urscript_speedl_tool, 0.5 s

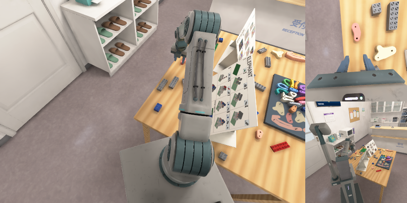R 179 703 765, 9 98 16, 89 0 -46, 43. Base. Head -16 58. Camera 788, 0 85 53, 100 0 0

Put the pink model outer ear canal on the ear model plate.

speedl(in_tool([0.127, 0.019, 0.081, -0.01, 0.02, 0.04]), a=5)
rq_move(155)
set_base([0.000, 0.000, 0.000])
set_head([0.00, 0.00])
